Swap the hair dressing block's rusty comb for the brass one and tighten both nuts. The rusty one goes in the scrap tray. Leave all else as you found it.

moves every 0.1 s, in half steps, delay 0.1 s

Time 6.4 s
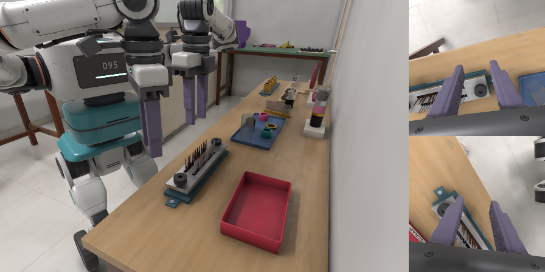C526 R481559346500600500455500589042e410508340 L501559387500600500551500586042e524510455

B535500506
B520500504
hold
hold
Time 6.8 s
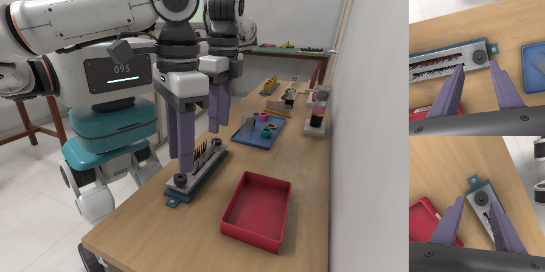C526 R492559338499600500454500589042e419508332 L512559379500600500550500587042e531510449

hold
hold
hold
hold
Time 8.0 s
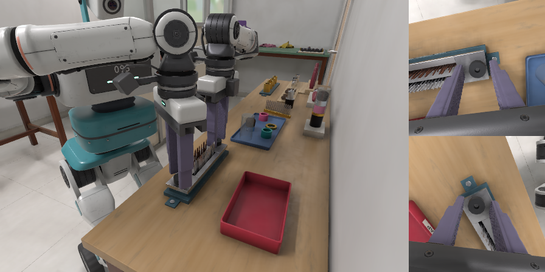C526 R491571341500600500451500587042e417514330 L510571381500600500547500588042e534516452

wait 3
R500500500500500500460 L500500500500500500460
R500500500500500500460 L500500500500500500460
R500500500500500500460 L500500500500500500460
R500500500500500500461 L500500500500500500468
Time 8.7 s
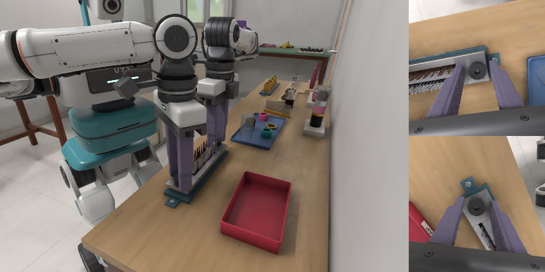C526 R491571341500600500451500587039e417514330 L510571381500600500547500588032e533516451

hold
hold
R499500502500474500500 L500500500500476500500
R499500502500430500500 L500500500500432500500
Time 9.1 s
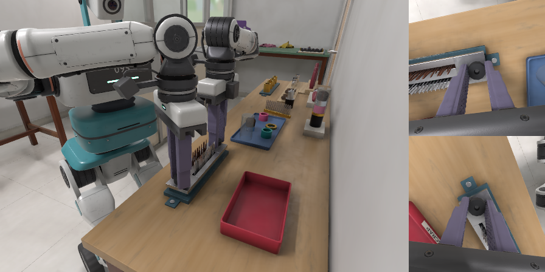C526 R491571340500600500450500586026e417514330 L510571381500600500545500589027e533516451

R499500502500400500500 L498500499500400500500
R499500502500390500500 L498500499500390500500e496482502
R499500502500388500500 L498500499500390500500
R499500502500388500500 L498500499500390500500
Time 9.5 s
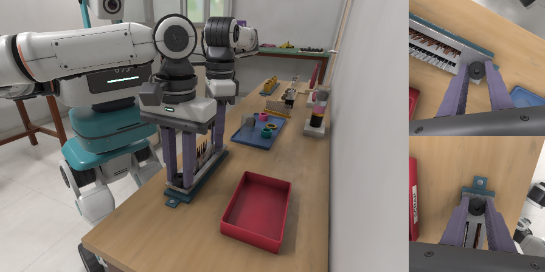C526 R491571340500600500405500531026e417515329 L510571381500600500474500597027e533514452

R499500502500390500500 L498500499500390500500
R499500502500390500500 L498500499500390500500
R499500502500388500500 L498500499500390500500e493480502
R499500502500388500500 L498500499499390502500
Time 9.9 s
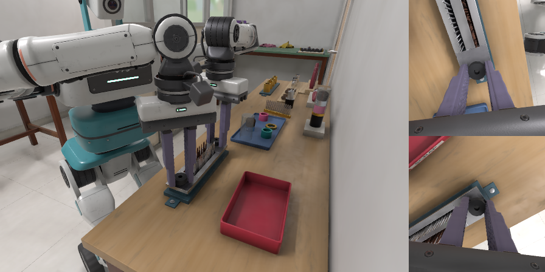C526 R491571340500600500418500442026e417518329 L510571381500600500407500537027e532510452

R499500502500388500500 L498500499499390502500
R499500502500388500500 L500500497500390500500
R499500502499390502500 L500500497500390500500
R499500502499390502500 L500500497499390502500e492476506
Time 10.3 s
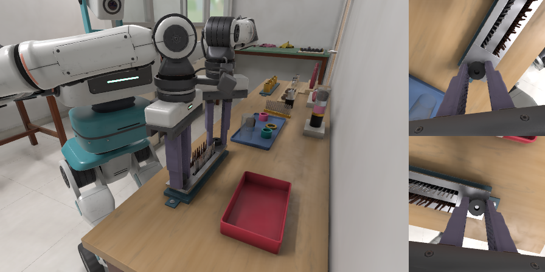C526 R491571340500600500478500403026e418519329 L510571381500600501406500466027e531507453

R499500502500388500500 L500500497498390499500
R499500502500388500500 L500500497498390499500
R499500502499388502500 L500500497500390500500
R499500502499388502500 L501500498500390500500
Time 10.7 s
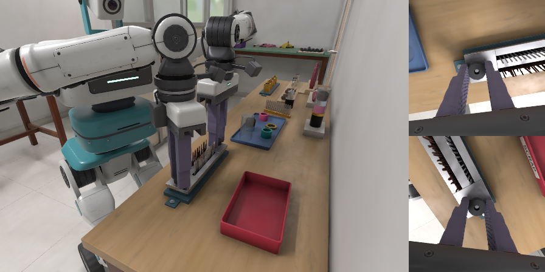C526 R491571341500600500565500424026e418521329 L510571381500600500472500404027e529502454

R499500502499388502500 L501500498498390499500
R499500502500388500500 L501500498498390499500
R499500502500390500500 L501500498500390500500e485472503
R499500502500390500500 L501500498500390500500
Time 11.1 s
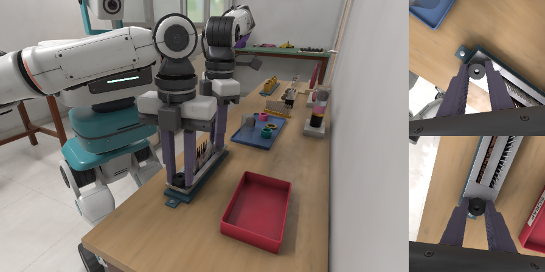C526 R491571341500600500600500496026e418522328 L510571381500600500552500414027e526497454

R499500502500412500500 L501500498500414500500
R499500502500456500500 L501500498500458500500
hold
hold
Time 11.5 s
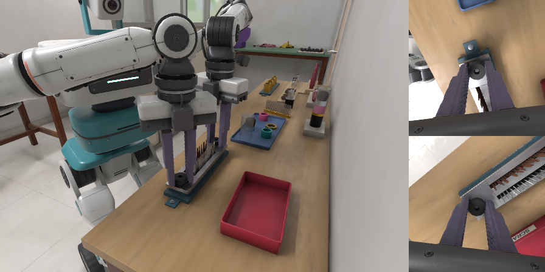C526 R491571341500600500594500535026e419522328 L510571381500600500581500441027e525494454

L500500500500500500500
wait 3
R499500502500508500510e497490500 L500500500500510500510
R499500502500524500507e494482501 L500500500500526500506
R499500502500562500500 L500500500500564500500
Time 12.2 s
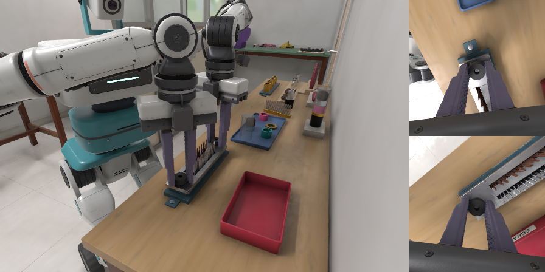C526 R491571341500600500594500533026e419521329 L510571381500600500579500439027e525494454

R499500502500600500500 L498500499498598499500
R499500502500616500500 L498500499498614499500
R500500500500618500500e494490501 L502500501500618500500
R501500498500620500500 L502500501500620500500
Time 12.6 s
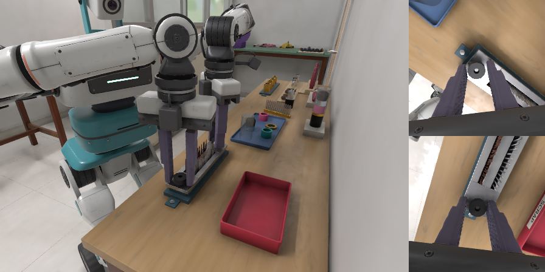C526 R490571341500600500592500460033e418519329 L510571381500600499516499401033e528500454

R501498498500620500500 L500500500500620500500
R500500500500618500500 L500500500501618498500e507516495
R500500500498618499500 L500500500500618500500
R500500500498620499500 L498500499500620500500
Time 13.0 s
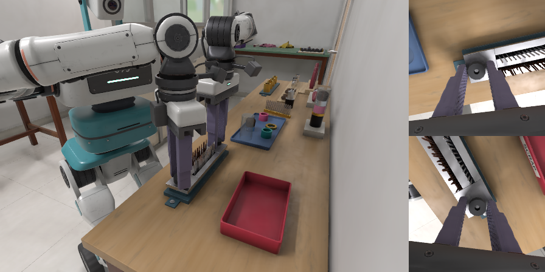C526 R490571341499600500525500403033e418517329 L510571381500600500433500426033e530505453

R500500500501620498500 L500500500500620500500
R500500500501618498500 L500500500500618500500
R500500500500618500500e497484503 L500500500500618500500e504514501
R500500500500618500500 L500500500500618500500
